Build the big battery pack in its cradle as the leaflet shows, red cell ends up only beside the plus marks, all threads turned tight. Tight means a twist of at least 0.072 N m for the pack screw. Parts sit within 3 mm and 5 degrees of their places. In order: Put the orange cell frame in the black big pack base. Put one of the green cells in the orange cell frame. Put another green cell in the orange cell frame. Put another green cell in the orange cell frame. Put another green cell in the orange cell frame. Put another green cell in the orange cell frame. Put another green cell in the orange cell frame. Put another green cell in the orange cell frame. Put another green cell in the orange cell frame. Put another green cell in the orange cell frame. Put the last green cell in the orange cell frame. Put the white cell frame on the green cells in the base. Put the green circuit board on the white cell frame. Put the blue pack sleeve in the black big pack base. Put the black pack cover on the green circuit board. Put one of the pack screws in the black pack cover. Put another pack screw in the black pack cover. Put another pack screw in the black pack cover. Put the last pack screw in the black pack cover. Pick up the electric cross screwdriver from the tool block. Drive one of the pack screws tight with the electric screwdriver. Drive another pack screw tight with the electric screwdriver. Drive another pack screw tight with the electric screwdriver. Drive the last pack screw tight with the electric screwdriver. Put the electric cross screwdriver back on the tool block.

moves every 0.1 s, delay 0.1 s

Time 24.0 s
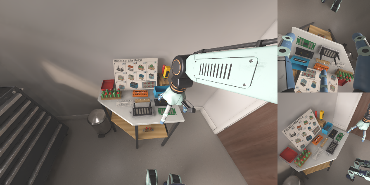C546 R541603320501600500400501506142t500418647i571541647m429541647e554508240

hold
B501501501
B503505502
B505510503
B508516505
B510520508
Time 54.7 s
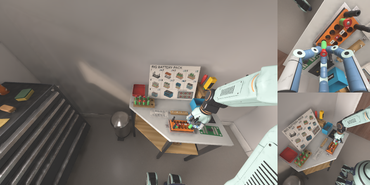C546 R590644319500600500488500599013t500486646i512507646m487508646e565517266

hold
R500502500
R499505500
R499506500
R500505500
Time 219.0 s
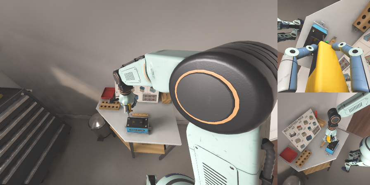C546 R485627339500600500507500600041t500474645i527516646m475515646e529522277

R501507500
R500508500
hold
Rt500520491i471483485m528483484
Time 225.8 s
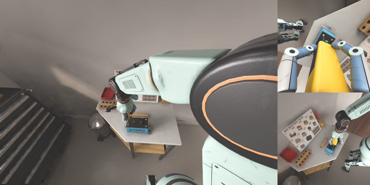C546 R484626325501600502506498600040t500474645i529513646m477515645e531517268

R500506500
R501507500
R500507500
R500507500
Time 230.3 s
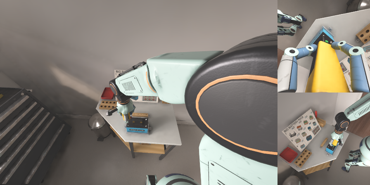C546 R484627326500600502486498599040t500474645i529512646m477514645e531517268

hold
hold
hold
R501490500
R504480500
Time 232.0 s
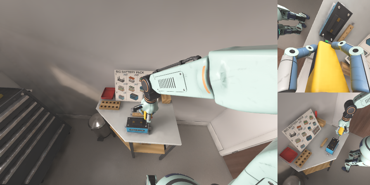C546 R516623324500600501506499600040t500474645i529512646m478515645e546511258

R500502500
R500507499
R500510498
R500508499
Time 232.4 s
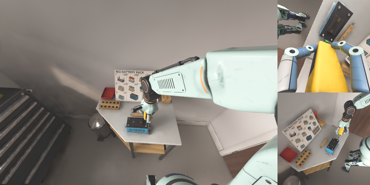C546 R516626323500600501506499600040t500474645i529512646m478515645e546512259

R500506499
R500507500
R500507500
Ri469487486m526483485
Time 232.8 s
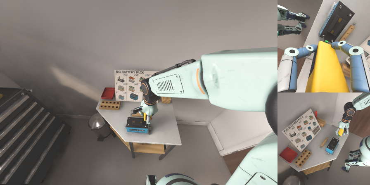C546 R515627324500600501506499600040t500474645i529512645m478515645e545512260

hold
R500507500
hold
hold
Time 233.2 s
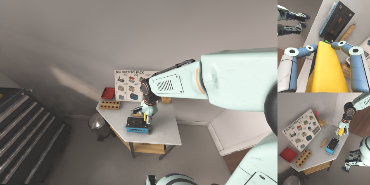C546 R515627324500600501506499600040t500474645i529512645m477514645e545512260

hold
R500507500
hold
R500507500
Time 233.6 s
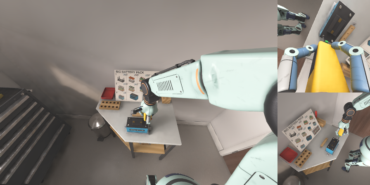C546 R515627324500600501506499600040t500474645i529512645m477514645e545512260

hold
R500507500
hold
R500507500
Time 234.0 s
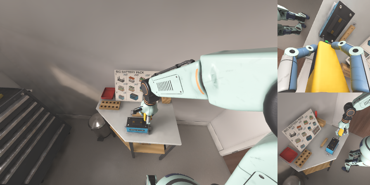C546 R515627324500600501506499600040t500474645i529512645m477514645e545512260

hold
R500507500
hold
R500507500
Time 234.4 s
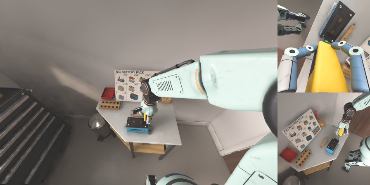C546 R515628324500600501506499600040t500474645i529512645m477514645e545512260

hold
R500507500
R500508500
hold
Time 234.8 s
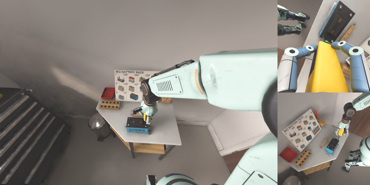C546 R515628324500600501506499600040t500474645i529512645m477514645e545512261

R500507500
hold
hold
R500507500
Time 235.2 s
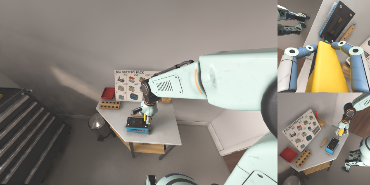C546 R515628324500600501506499600040t500474645i529512645m478515645e545512261

hold
hold
hold
R499508501
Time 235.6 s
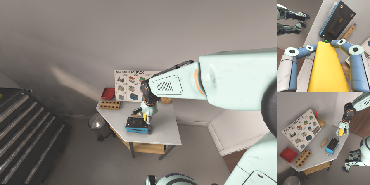C546 R516628323500600501504499600040t500474645i532508645m481517645e545512261

R499508501500500500500
R499507501500495500500
R499507501500492501500
R499508501500490501500
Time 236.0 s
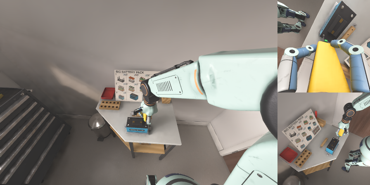C546 R516628324501600501497499600040t500474645i532509645m480516645e545512261

R500508500500492500500
hold
R500508500500499500500
hold
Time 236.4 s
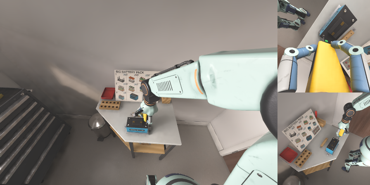C546 R516628324500600501489499599040t500474645i531510645m479515645e545512261

hold
R500504501500499500500
R500500501500498500500
R500496501500498500500
R500493500500498500500
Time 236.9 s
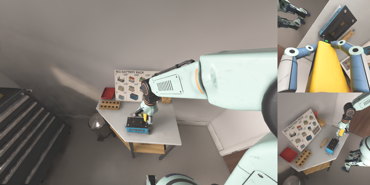C546 R516628323500600501487499599040t500473645i530511646m478514645e545512260

R500494500
hold
R500499500i470487485m527485484
hold
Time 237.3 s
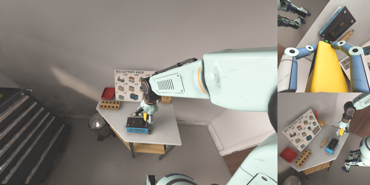C546 R516626324500600501485499599040t500473645i529512646m478514646e546512259

R500498500
R500491501
R500485503500501500500
R500487510500505500500
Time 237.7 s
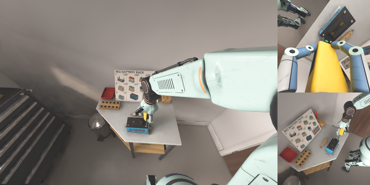C546 R516624324500600501486499599040t500474645i529511646m478514646e546511258

R501493517500509500500i470486485m527485484
R501500521500511499500
R501505521500511499500
R501506516500508500500
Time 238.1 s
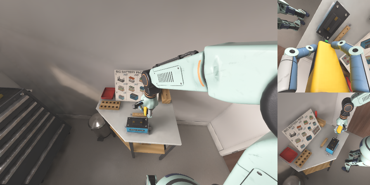C546 R516622331501600501499499600040t500474645i530511646m478515646e545513264

R501503510501505500500
R500500505501503500500
hold
R500500500
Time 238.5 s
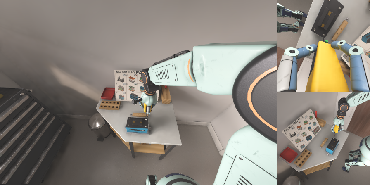C546 R516623335501600501506499600040t500474645i530511646m478515646e544514266

hold
hold
R501504500i470485486m527486484
R502509501
R501510501
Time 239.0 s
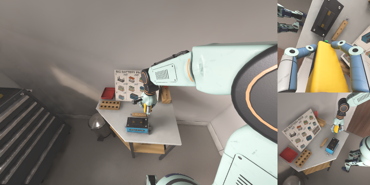C546 R517625336501600501506499600040t500474645i530511646m478515646e544515268

R500507500
R500506499
R500507500
R500507500
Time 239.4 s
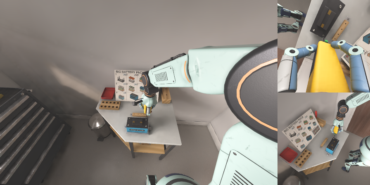C546 R517627336500600502506498600040t500474645i530510646m479515645e543515269

hold
hold
R500507500
hold
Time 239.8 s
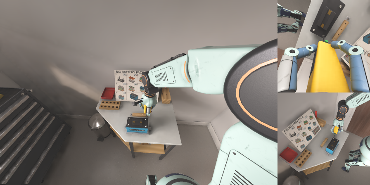C546 R517627336500600501506499600040t500474645i530510646m479515645e543515269

R500507500
R500508500
hold
Ri468489485m524483485
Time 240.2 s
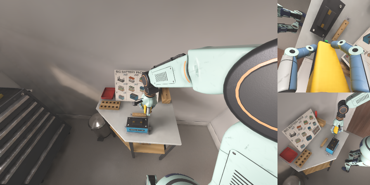C546 R517627336500600501506499600040t500474645i530510646m479515645e543515269

hold
hold
hold
hold
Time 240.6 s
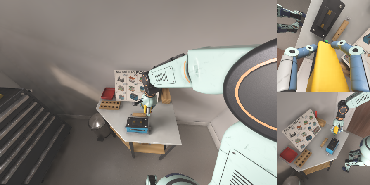C546 R517628336500600501506499600040t500474645i530511646m478515645e543515269

R500507500
R500508500
hold
hold
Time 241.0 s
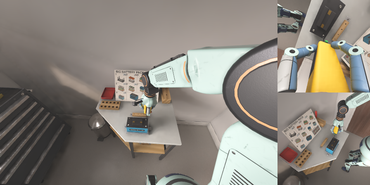C546 R517628336500600501506499600040t500474645i530511646m478515645e543515269

hold
hold
hold
R500508500
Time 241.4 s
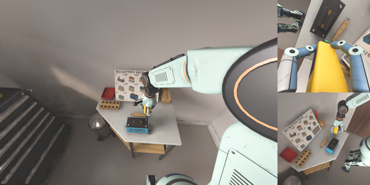C546 R517628336500600501506499600040t500474645i530511646m478515645e543515269

hold
hold
hold
hold
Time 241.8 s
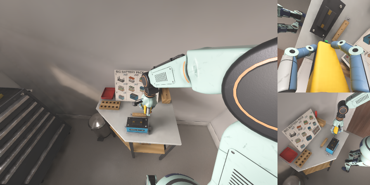C546 R517628336500600501505499600040t500474645i531510645m479516645e543515269

hold
R499508501
hold
hold
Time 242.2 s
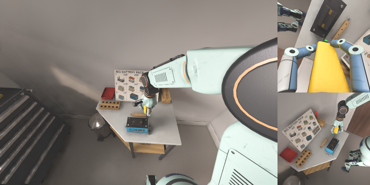C546 R517628336501600501504499600040t500474645i532507645m481517645e543516269

R499508500500502500500
R499508500500498500500
R499508501500493500500
R499508501500490500500
R500508501500491500500
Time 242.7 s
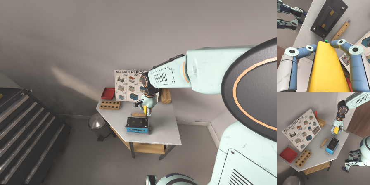C546 R517628336501600501494499600040t500474645i531509645m480516645e543516269

R500508501500494500500
hold
hold
R500504500500499500500
